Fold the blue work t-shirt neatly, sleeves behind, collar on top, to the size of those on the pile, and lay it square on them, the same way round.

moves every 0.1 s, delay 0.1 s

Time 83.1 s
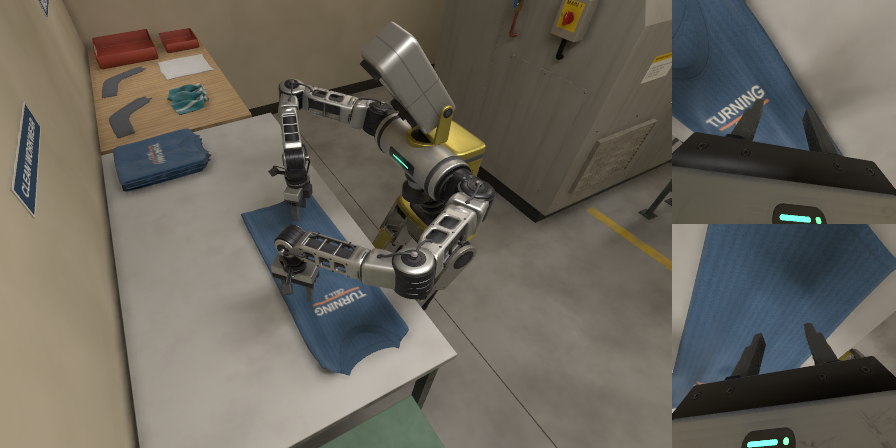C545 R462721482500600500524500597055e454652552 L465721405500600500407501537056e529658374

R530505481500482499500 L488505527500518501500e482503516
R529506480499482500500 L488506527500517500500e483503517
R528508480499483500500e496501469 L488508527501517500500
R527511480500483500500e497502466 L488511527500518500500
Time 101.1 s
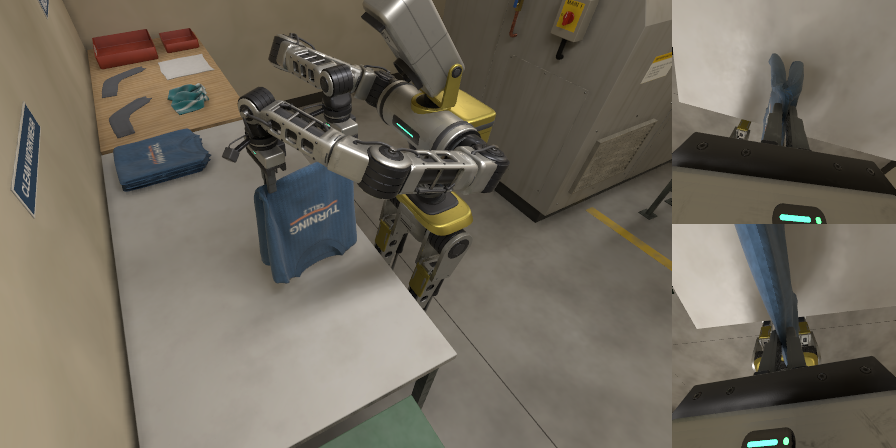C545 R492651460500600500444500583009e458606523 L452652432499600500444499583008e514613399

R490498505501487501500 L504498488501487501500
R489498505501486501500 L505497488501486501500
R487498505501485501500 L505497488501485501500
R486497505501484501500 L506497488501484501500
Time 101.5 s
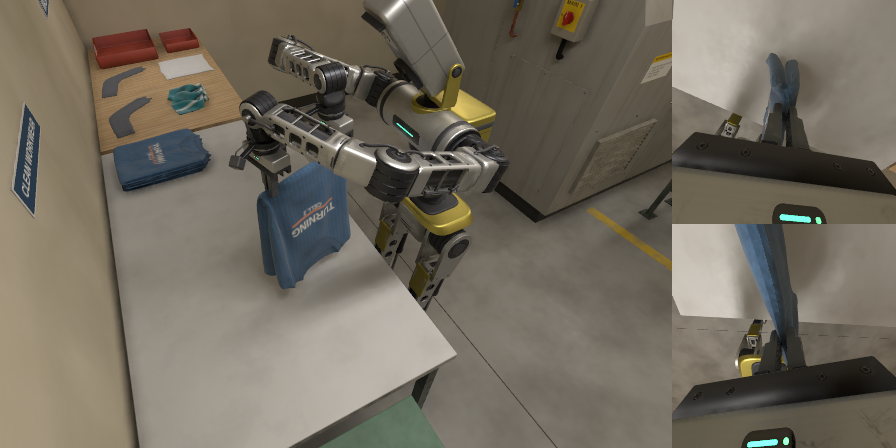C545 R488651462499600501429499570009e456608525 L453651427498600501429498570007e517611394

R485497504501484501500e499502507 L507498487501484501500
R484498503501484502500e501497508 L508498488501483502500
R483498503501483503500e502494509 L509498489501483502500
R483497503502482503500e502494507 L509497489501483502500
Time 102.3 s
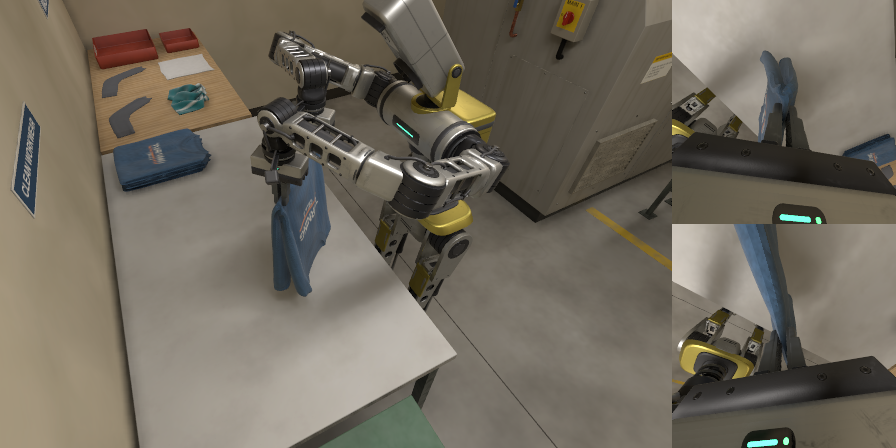C545 R473649465492600502404491527009e457607531 L460649418491600503404491526007e527610382

R481498498500482504500 L510498494500483504500
R481498497500483504500 L510498495501483504500
R482497496500484505500 L510498496500483504500
R483498495500484505500 L510497497500484505500e513493494
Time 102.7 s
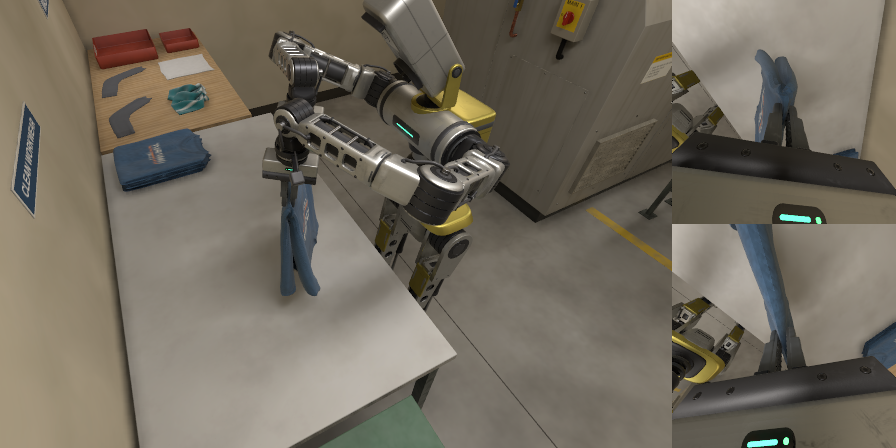C545 R465648464486599500401486501008e456608533 L465648415484599500401484501007e533609378

R484498495500485505500 L509497498500485505500e513492495
R484498495499486505500 L509497498499486504500
R485498494499486505500 L508498499499486504500
R487498494499487504500 L507498500499487504500
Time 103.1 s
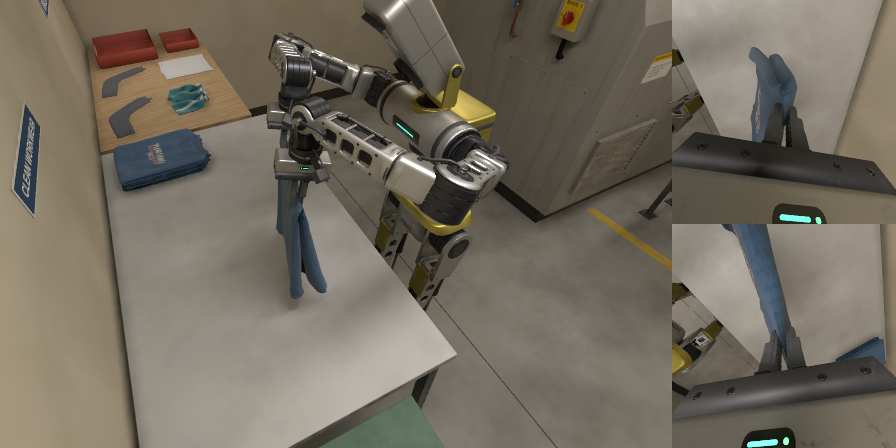C545 R458647462479598496405478479008e456609533 L469647414478597495405477479007e539607375

R489498494498489504500 L507499500499488504500
R490498494498490504500 L506499500499490503500
R491498495499491503500 L505498501499492503500
R493499496499493502500 L503498501498493502500
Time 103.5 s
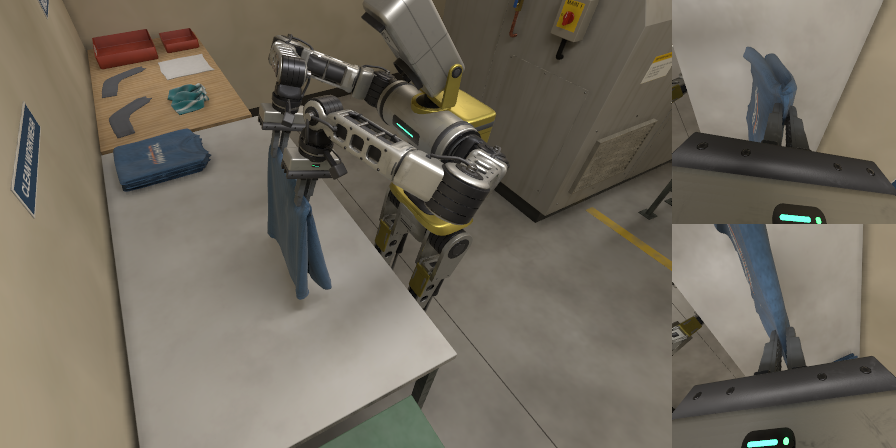C545 R453646459474596489411472463008e455611534 L472646414474596489412472463007e541605374

R495499497499495502500 L502499500499495501500
hold
L501500500500499501500
R500500500
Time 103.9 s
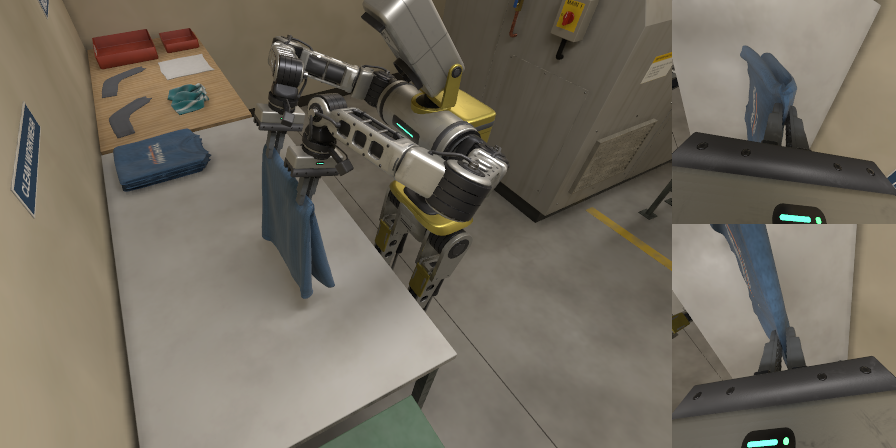C545 R450646458473595486415469457008e455611535 L473646414472595486415469457007e542604375

hold
hold
hold
hold
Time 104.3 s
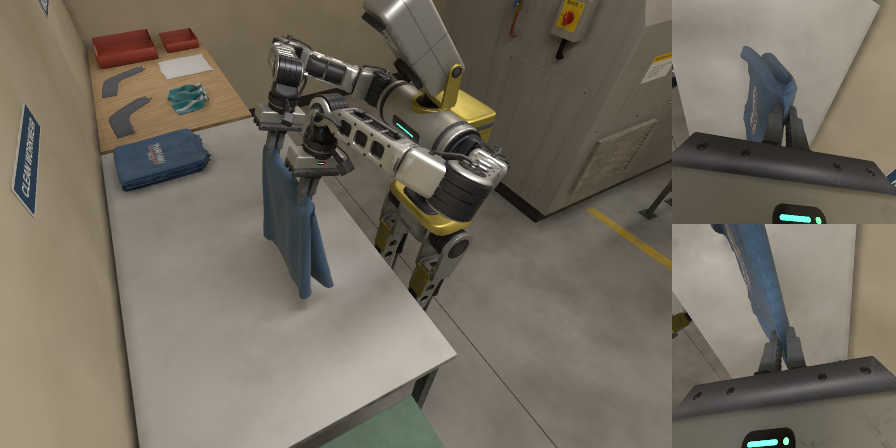C545 R450646458473595486415469457008e455611535 L473646414472595486416469456007e542604375

hold
hold
hold
hold
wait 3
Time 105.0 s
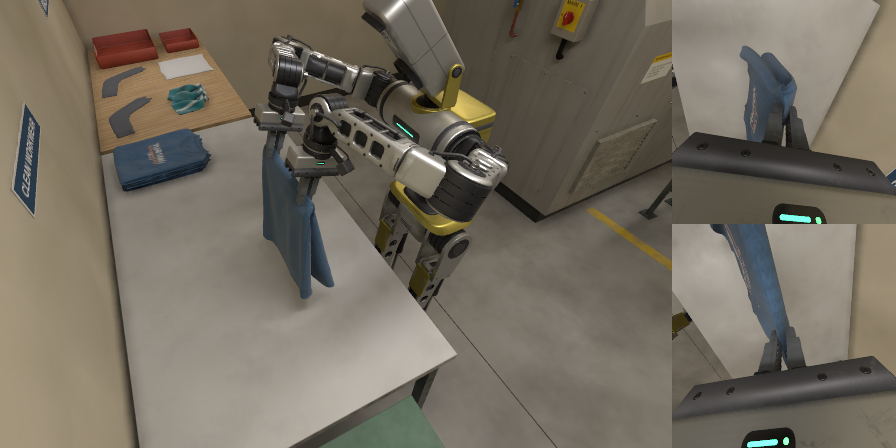C545 R450646458473595486415469457008e455611535 L473646414472595486416469456007e542604375

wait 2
B497500495
B492500484
B487500470
R501499502 B481501457
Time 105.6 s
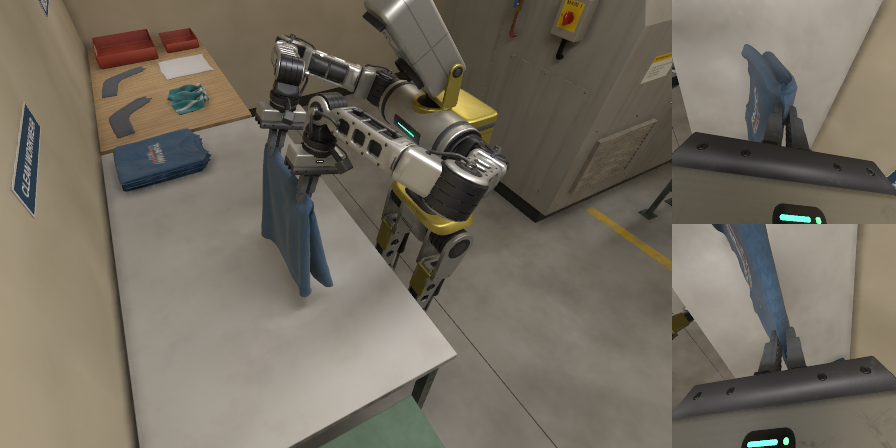C545 R451646462472595487414470460008e457611537 L472646418471595487414469459007e541604376

R500499502 L500499502 B476501446
B472502437
R501499502 B469502430
B467502426
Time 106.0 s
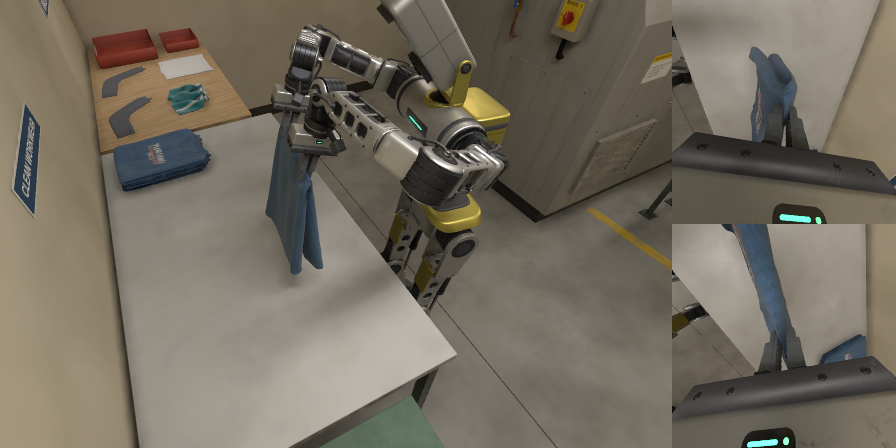C545 R458646486471595492408469475008e475611557 L472646439470595492409469474007e533604384

B467502425
L500500500 B468502427
B470502431
B473502437
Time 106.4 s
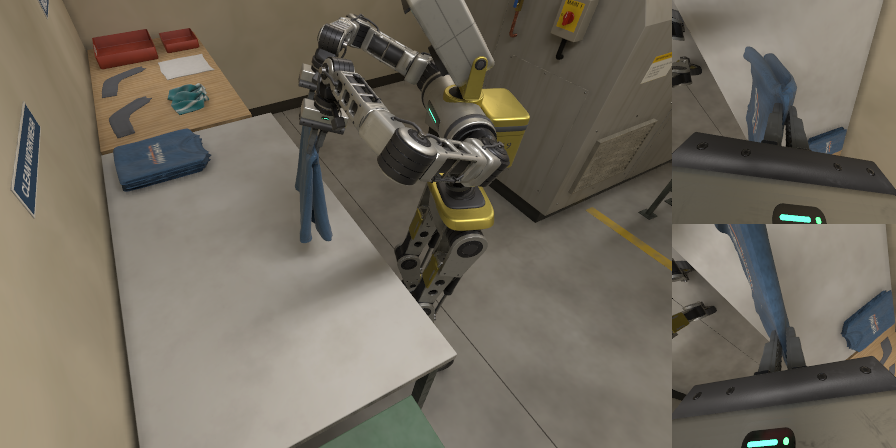C545 R474646514469595499405469496008e507611580 L476646465469595499405469495007e524604399

B476502446
B481501457
R499500499 L500500498 B487500470
R499500499 B493500483
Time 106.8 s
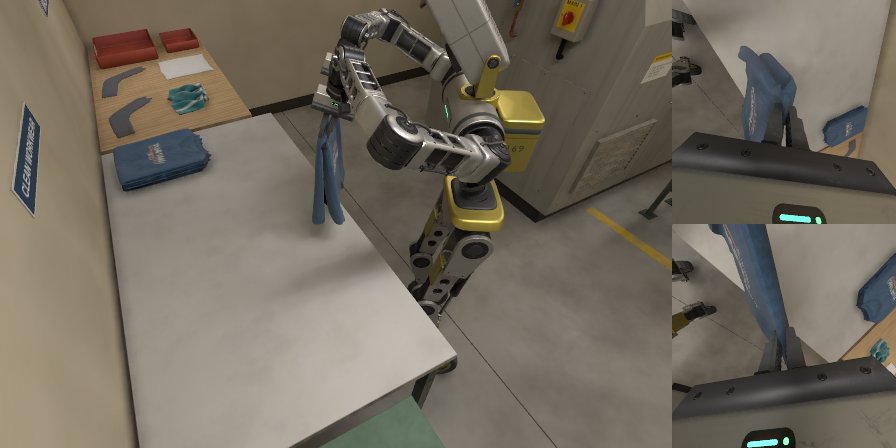C545 R488646531469595503405469510008e533611592 L483646482469595504406468510007e519604410

B498500493
R499500498 B500500492
B500500483
R500500501 B500500471
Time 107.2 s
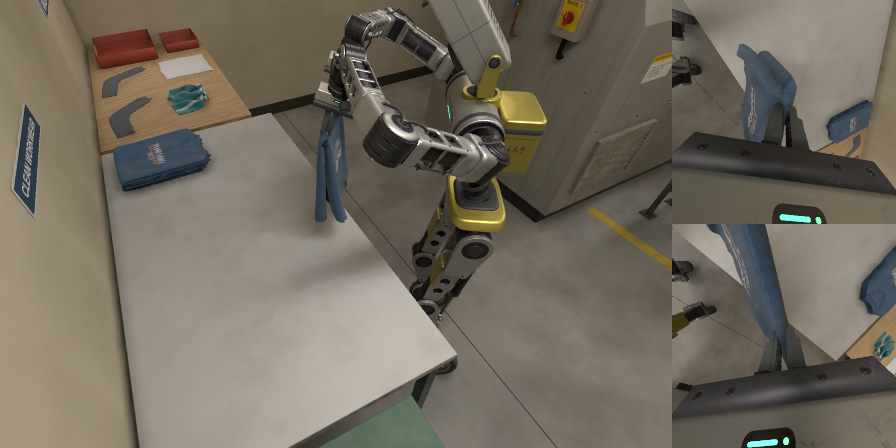C545 R490646534470595505406469513008e538611593 L483646485469595505406469513007e518604413

R501500502 B500500461
B500500453
B500500445
L500499501 B500500437
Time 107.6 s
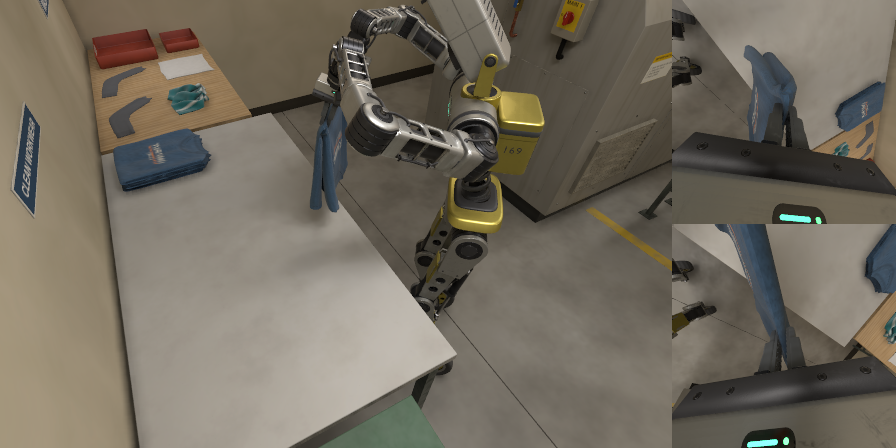C545 R496646547470595508408469525008e549611600 L483646499470595509408469524007e509604422

R501500501 B500500431
L501500501499501500500 B500500427
B500500423
B500500421
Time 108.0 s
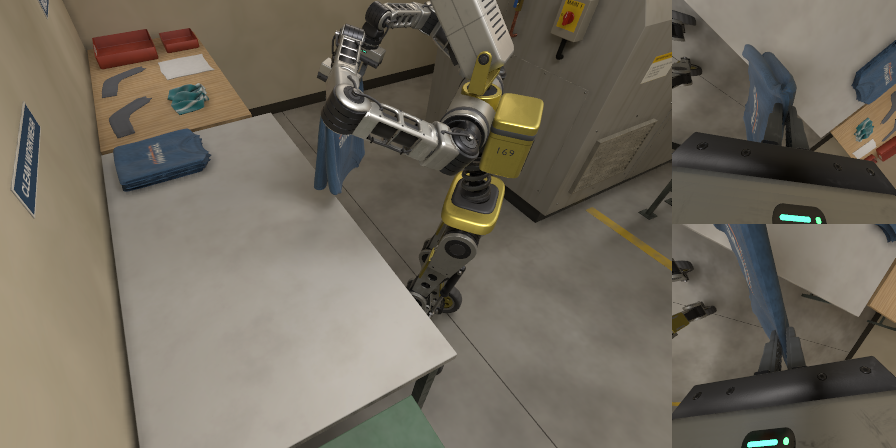C545 R510646568473595514415469544008e572611608 L487646524472595514416469544007e497604442

R500499500500501500500 B500500420
B500500420
B500500422
R501500500 L500499500 B500500425
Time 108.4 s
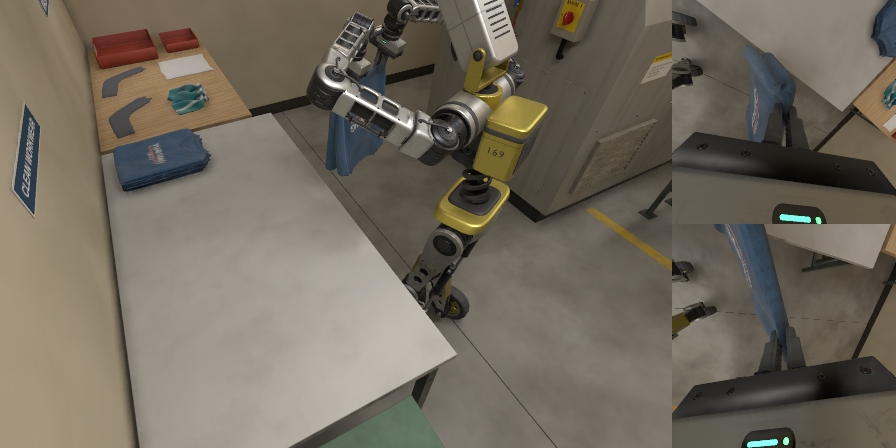C545 R530646587477595520429469563008e600611611 L498646550477595520429469563007e487604468

B500500429
B500500434
B500500441
L499500499 B500500449
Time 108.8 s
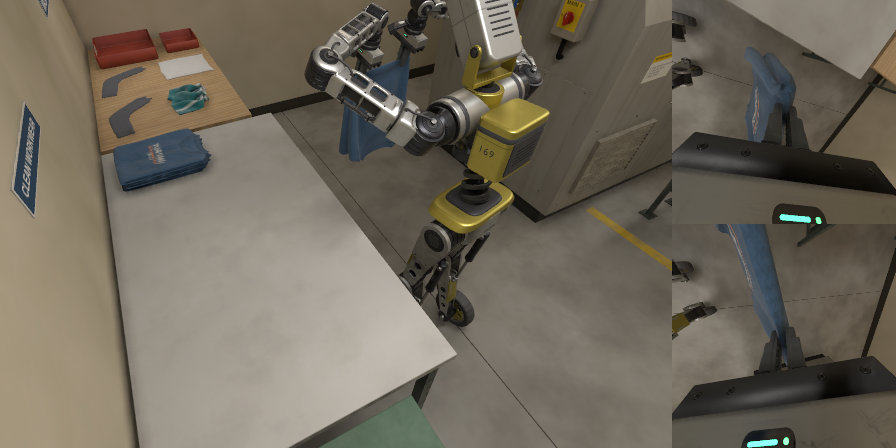C545 R551646599482595525444469577008e625611607 L512646570481595525443469576007e484604493

B500500458
R499499499 B500500467
B500500476
R499500500 L499500499 B500500486
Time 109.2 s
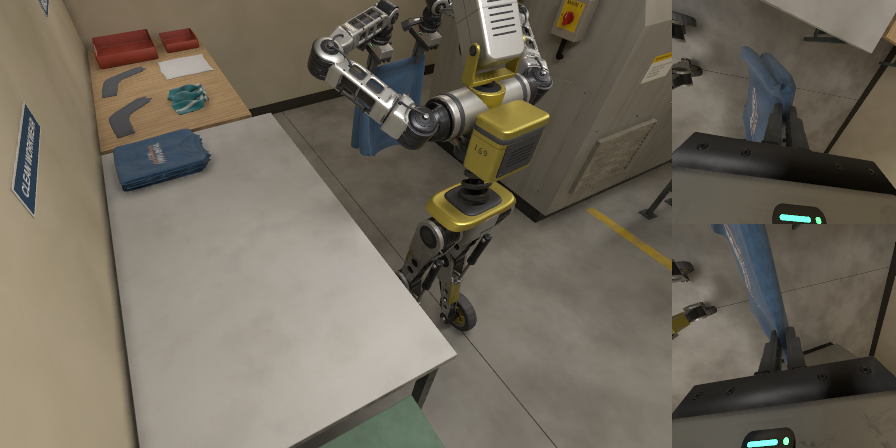C545 R564646604485595527453469583008e640611603 L521646579484595527453469583007e485604508

R499500500500499500500 B501500495
B505500500
R499500500500500500500 B512500501
B519500500
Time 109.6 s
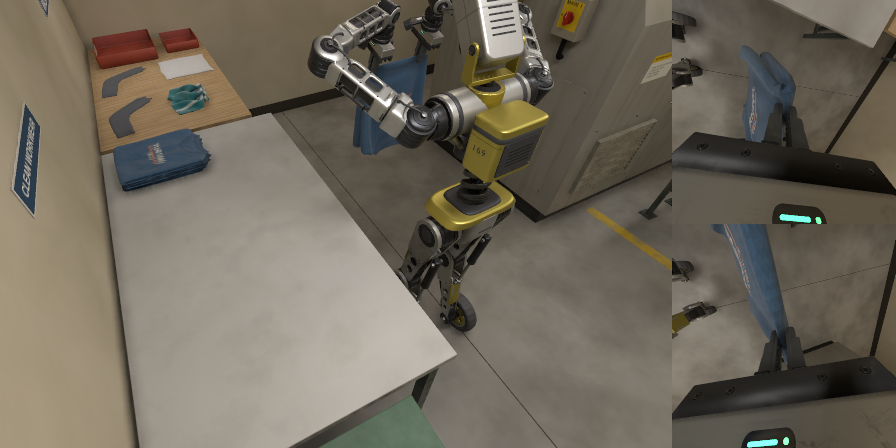C545 R565646605485595527454469583008e642611603 L522646581485595527454469583007e485604511

B527500499
B533500499
B540500500
B545500500
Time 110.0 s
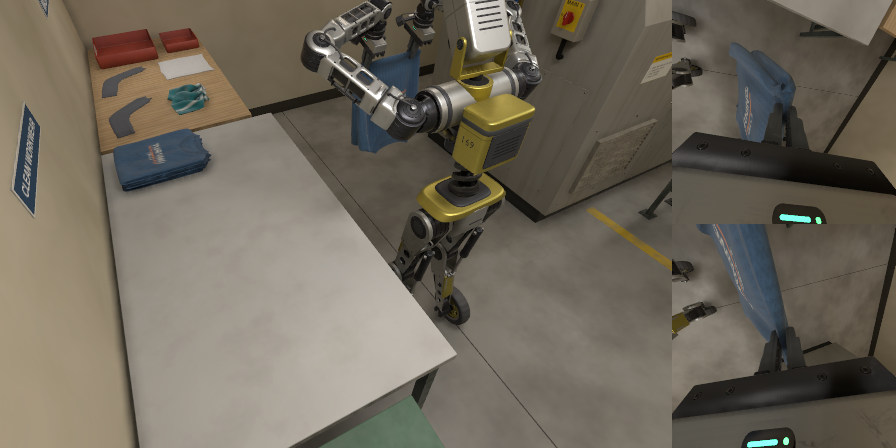C545 R559646616485595527454469583008e637611612 L516646592485595527454469583007e480604520

B551500500
B556500499
B560499499
B563500499
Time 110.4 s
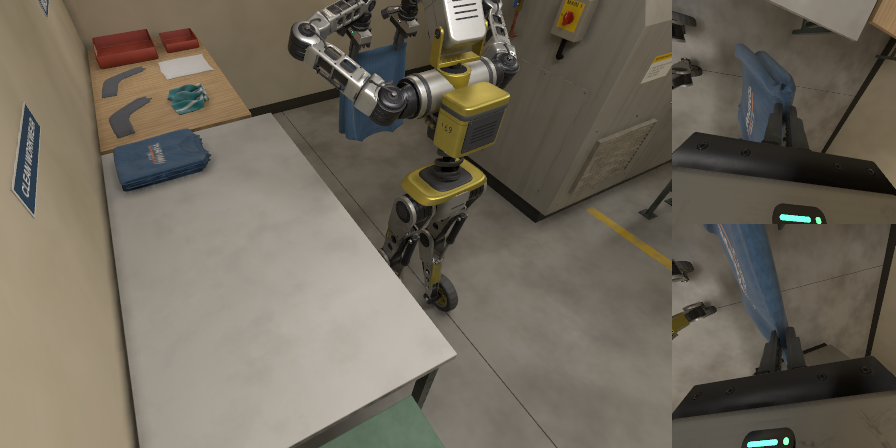C545 R548646636485595527454469583008e626611631 L505646612485595527454469583007e469604539

L500500500 B567500500
B569500500
B571500500
B572500499
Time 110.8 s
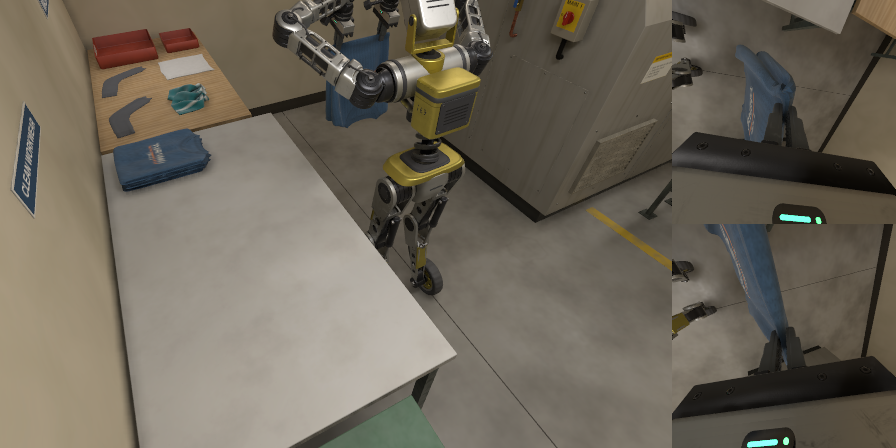C545 R533646662485595527454469583008e612611656 L490646638485595527454469583007e455604565

B572500499
B572500499
B571500500
B569500500
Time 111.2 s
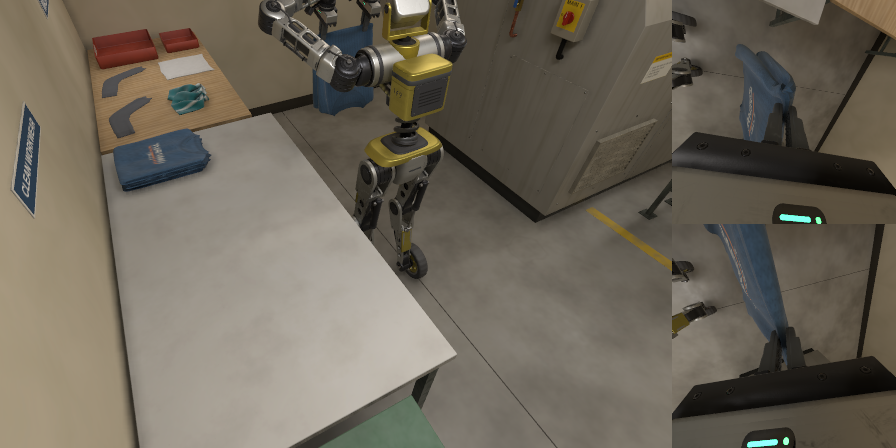C545 R519646690485595527454469584008e597611683 L476646666485595527455469583007e440604593

B566500499
B563500499
B559500500
B554500500
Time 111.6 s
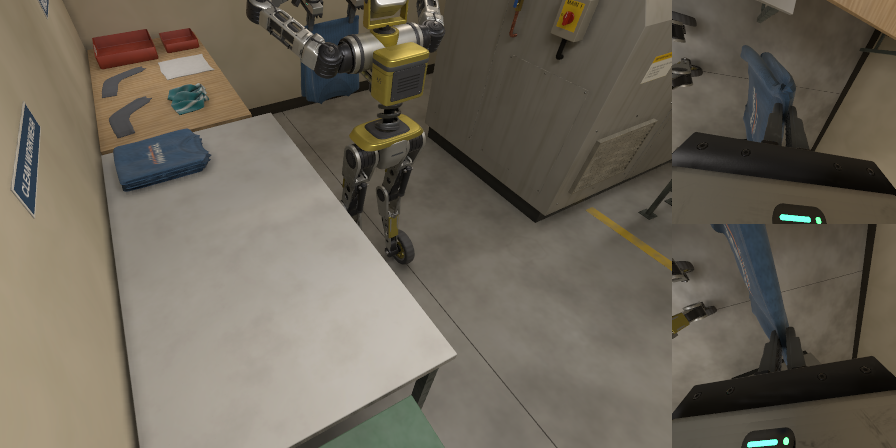C545 R505646715485595527455469584008e584611709 L462646691485595527455469584007e426604618

B549500499
B544500499
B538500500
B532500500
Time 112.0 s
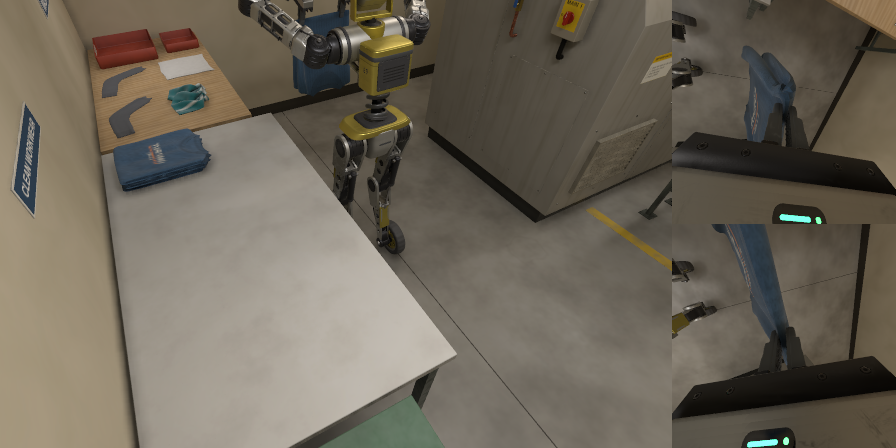C545 R495646733485595527455469584008e573611728 L452646709485595527455469584007e415604638

B525500500
B518500500
B511500500
hold
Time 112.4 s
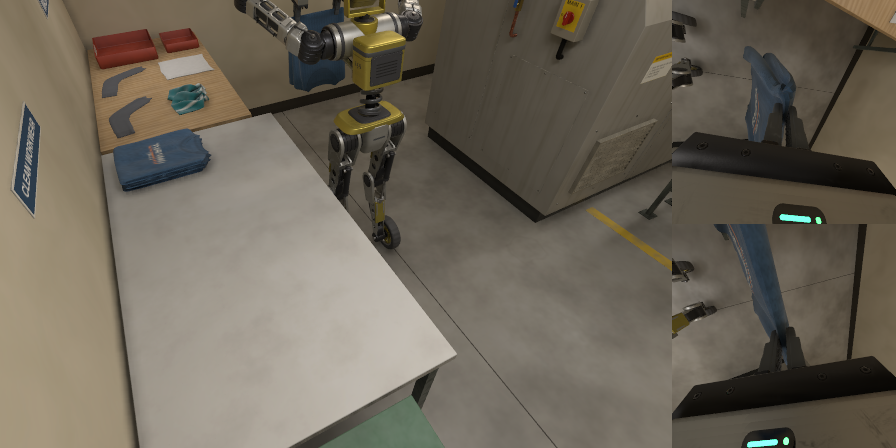C545 R490646742485595527455470584008e568611738 L447646718485595527455469584007e410604648

B501500504
B502500511
B504500519
B505500526
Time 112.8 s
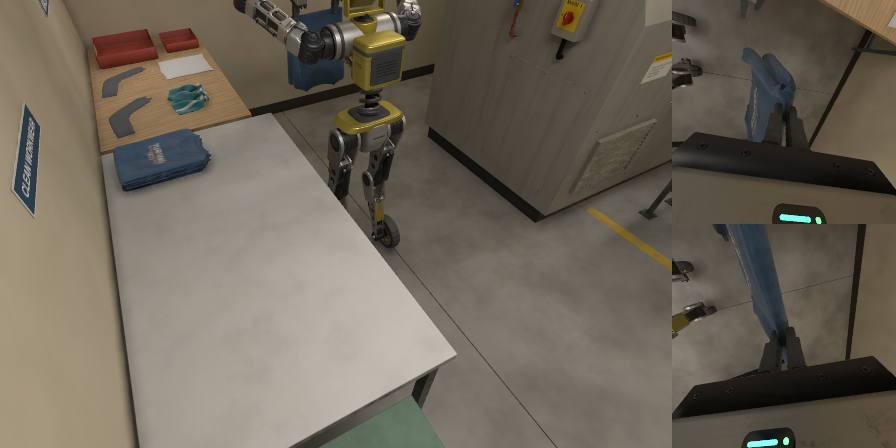C545 R488646742485595527453469583008e565611740 L445646717484595527453469583007e409604647

R499500500 L499500500 B507500533
B509500539
L499500499500499500500 B510500546
B511501552
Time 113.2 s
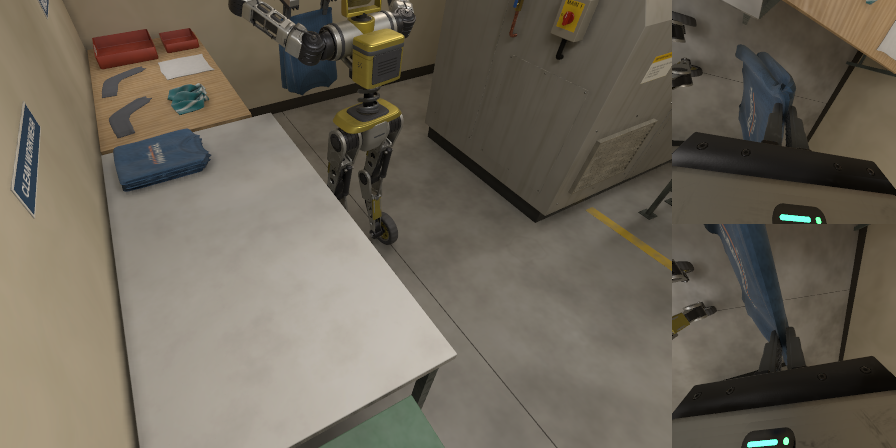C545 R474646740482595525444469577008e553611746 L435646711482595525445469577007e407604639

B512501558
B512501563
B513501568
B514501572
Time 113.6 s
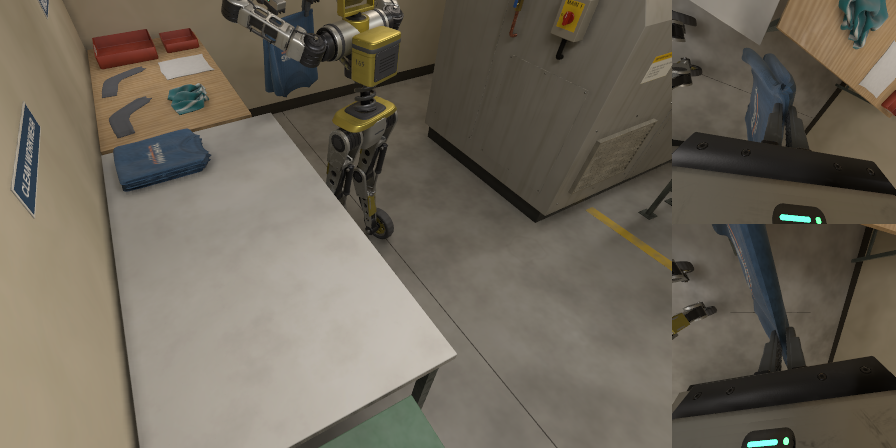C545 R453646734478595521432469566008e530611754 L419646698477595521431469565007e404604623

R499500499 B516501575
L499500499 B516501578
B516501581
B516501583
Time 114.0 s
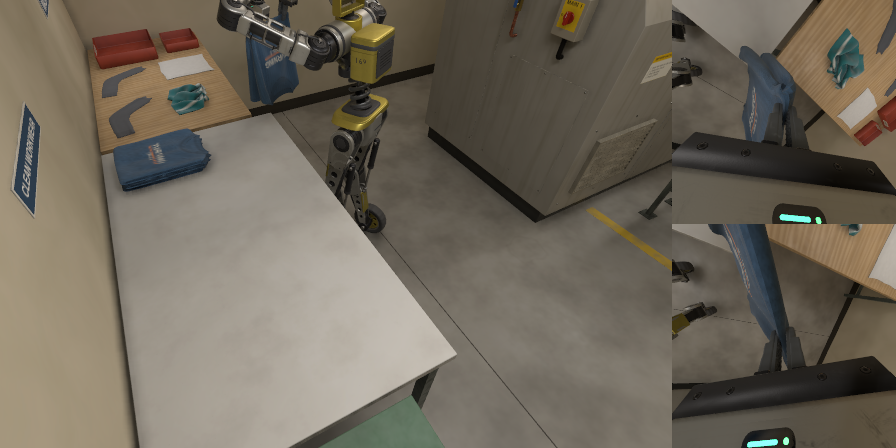C545 R427646721474595516418470549008e499611757 L402646678473595516418469548007e405604602

B517501584
B517501584
B517501584
B517501583
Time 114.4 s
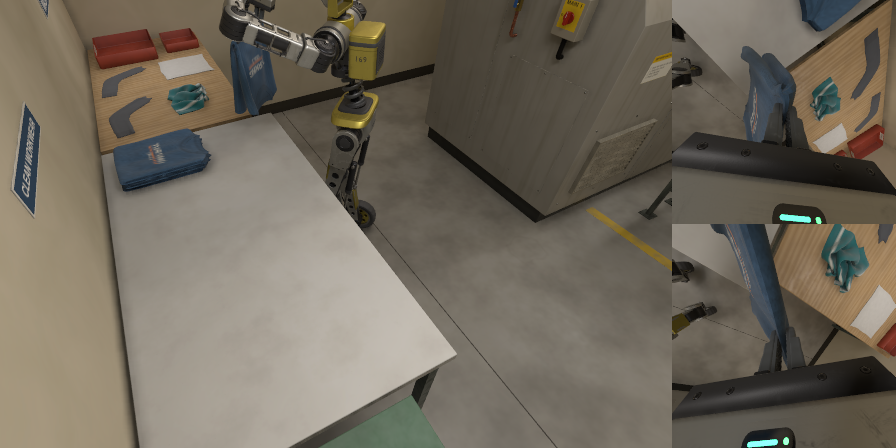C545 R403646700471595508409470527008e463611753 L390646652470595508409469526007e412604579

B517501581
B516502579
B515502577
B515501573
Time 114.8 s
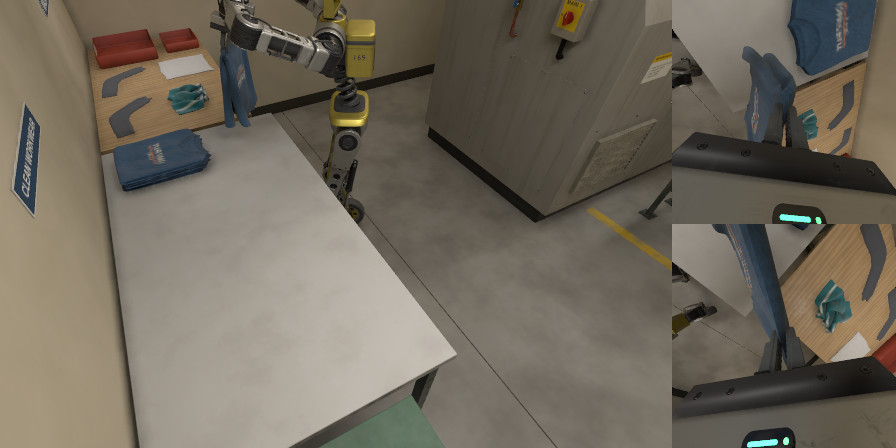C545 R386646674470595501405470504008e431611741 L385646625469595501405469503007e424604559

R501499500 B514500569
L500499501 B513500564
B512501559
B511501554
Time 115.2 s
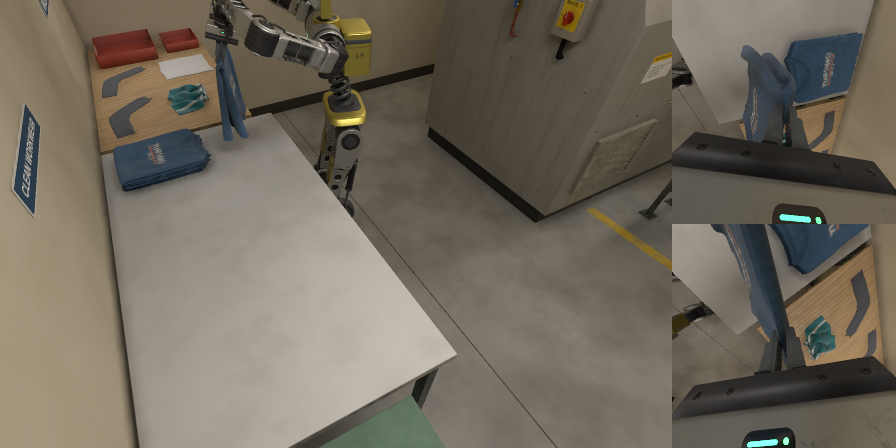C545 R377646651470595495406470484008e407611724 L385646602469595494406469483007e438604545

L500500500 B510501548
R500500501 L500500501 B508500542
B507500535
B506500528
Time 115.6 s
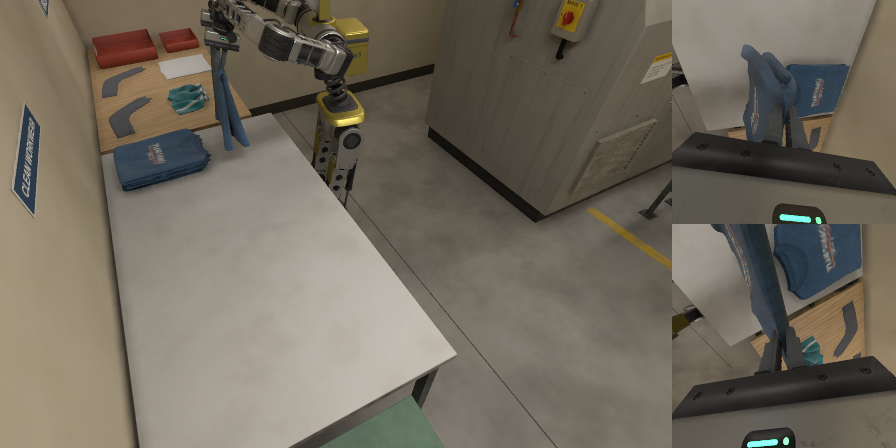C545 R373646633471595491409469471008e392611710 L389646587470595490410469470007e449604537

R500499501 B504500521
B503500514
L500499501
R500500501
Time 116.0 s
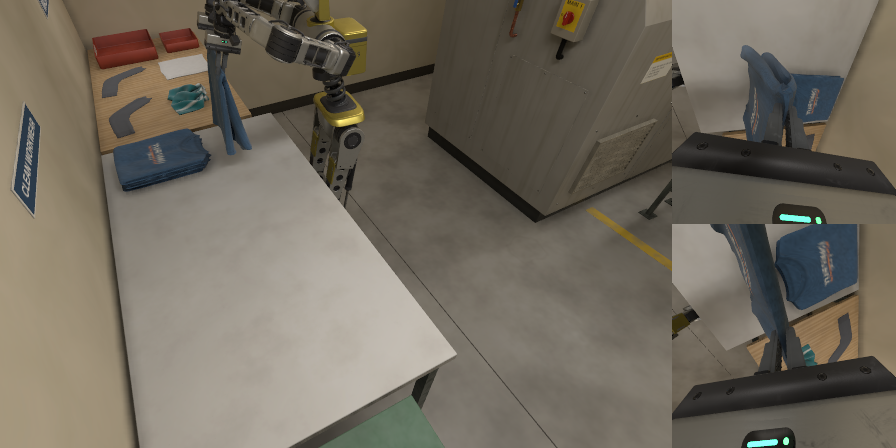C545 R372646626471595489411469466008e386611703 L391646581471595489412469465007e455604534

hold
hold
L500500500
hold
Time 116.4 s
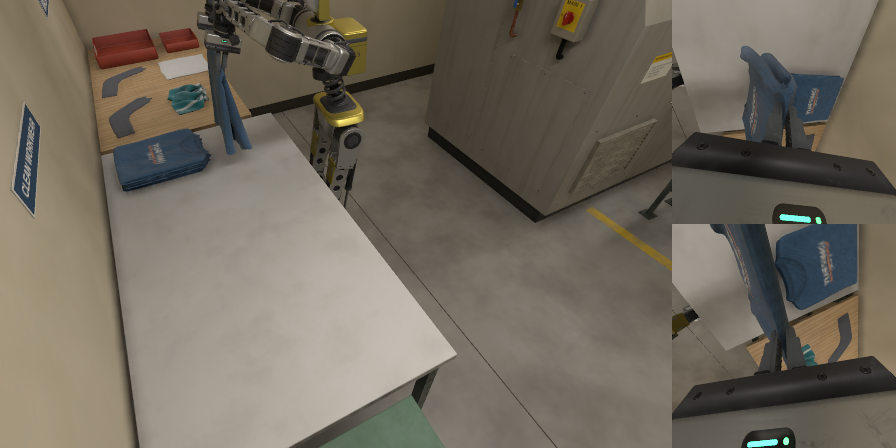C545 R372646627471595489411469466008e385611703 L390646581471595489411469466007e454604535

hold
hold
hold
hold
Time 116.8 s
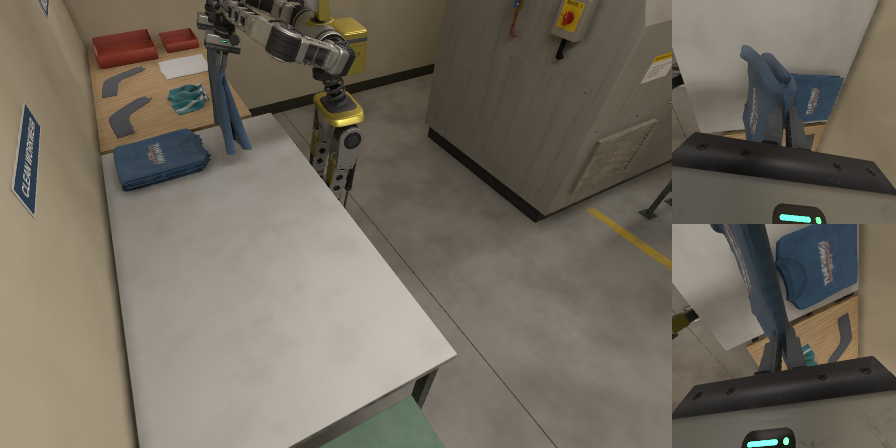C545 R372646627471595489411469466008e385611703 L390646581471595489411469466007e454604535

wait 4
R500500503500499500500 L500500504
R499500507500498501500 L501500508500499500500
R498500511500497501500 L501500513500498501500
R498500514500497501500 L502500515500497501500
R498501515499498501500 L502501517499497501500
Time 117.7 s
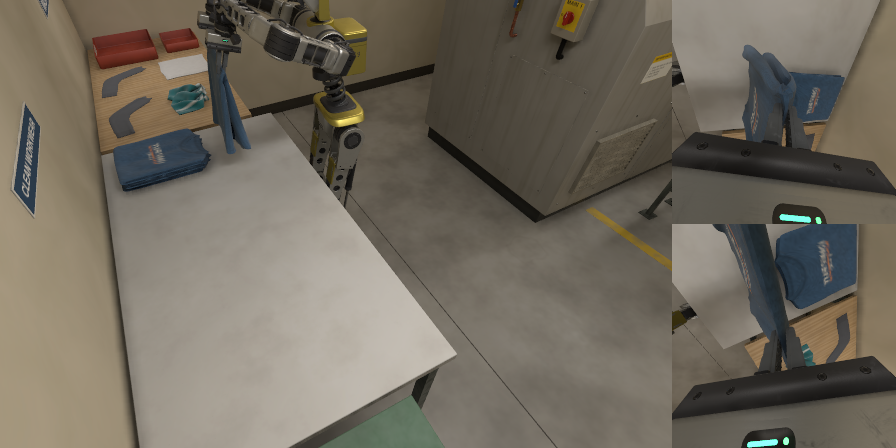C545 R372646629471595488412468464008e386612706 L390646584471595488412468464007e453603536

R497501516499498502500 L502501518499497502500
R497500517500497502500 L502500519499497502500
R498500517500497501500 L502500519500497501500
R498501516500497501500 L501501518500498501500
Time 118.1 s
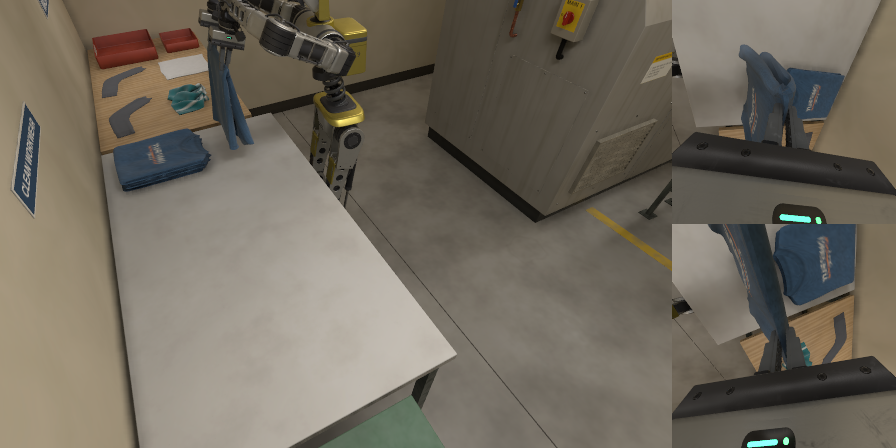C545 R371646636469594486414466461008e387614713 L391646592469594486415466461007e449601541

R498501515499498501500 L501501516500498501500
R498500512499498501500 L501500513500498501500
R498500508 L501500509500498501500
R499500504 L501500505
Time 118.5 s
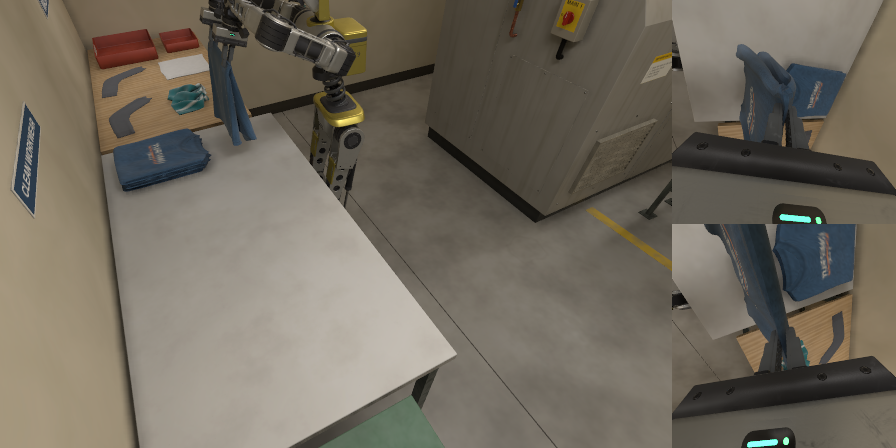C545 R370647643468593484416464458008e389616720 L392647599468594485416465458007e446600545

hold
hold
hold
R500499500
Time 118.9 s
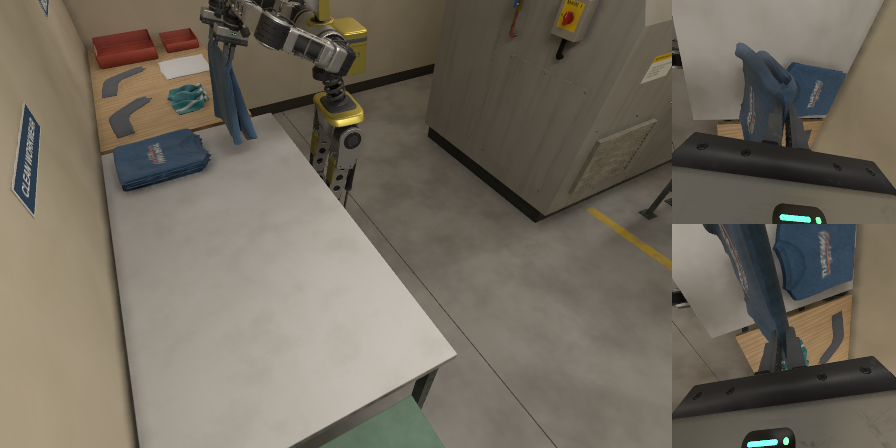C545 R370647644468593484417464458008e389617721 L392647600468593484417464457007e446599546

hold
Re501501500 L500499500e502499502
Re501503499 Le503501503
Re501505498 L500499500e502505503
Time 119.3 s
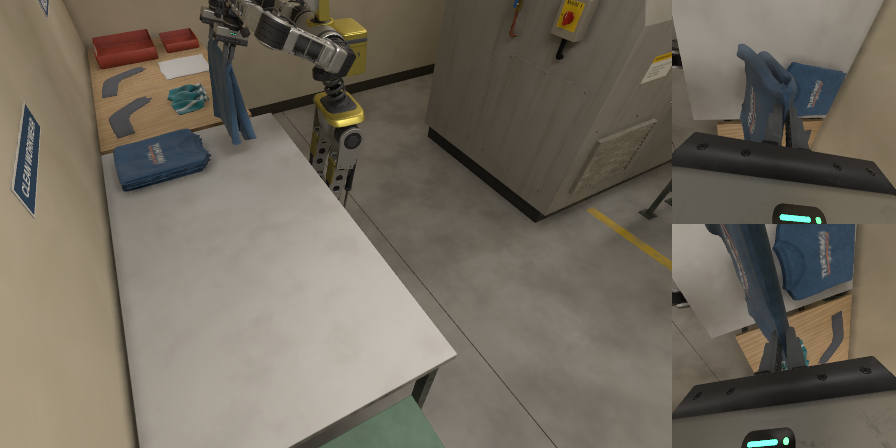C545 R370647644468593484417464458008e389617721 L392646600468593484417464457007e446599546

R500499500e501506498 Le502507503
Re501507497 Le502508503
Re501509496 Le502510504
Re501510496 Le503512504
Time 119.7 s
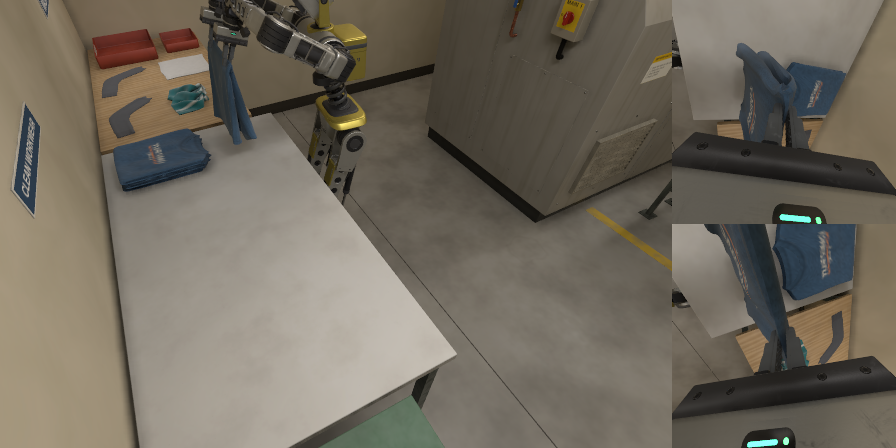C545 R370646644468593484417464458008e390619720 L392646600468593484417464458007e447602547

Re502511495 Le503512505
Re502511495 Le503513505
R501499500e502511495 L500499500499500500500e503513506
Re502511494 Le503513506
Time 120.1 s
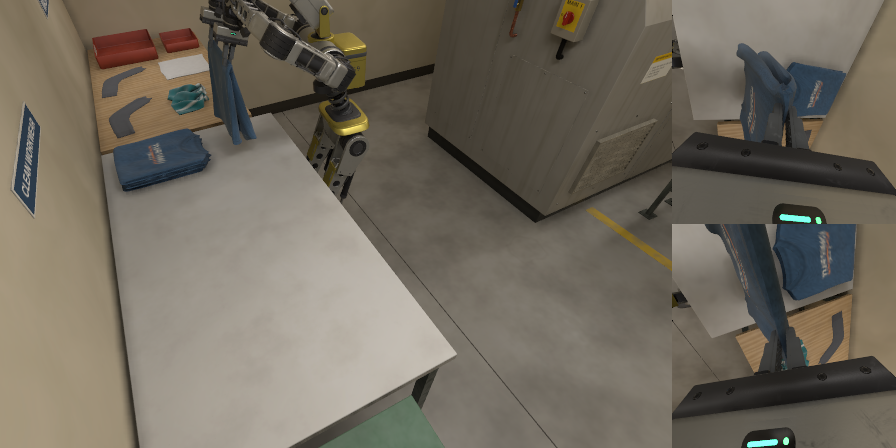C545 R370646644468593484417464458008e390624718 L392646600468593484417464458007e448608549

Re502511494 Le503514505
Re502511494 Le502514505
Re502511494 Le503513506
Re503511494 Le503513506
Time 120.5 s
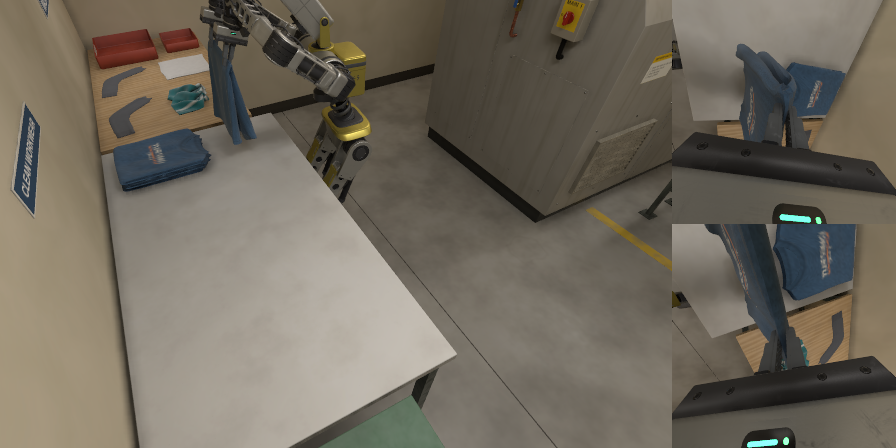C545 R370646644468593484417464458008e391629716 L392646600468593484417464458007e449613552

R500500500e503511494 Le503514506
Re503510494 Le502513506
Re503508495 L500501500e502511505
R500500500e503506496 Le502508504
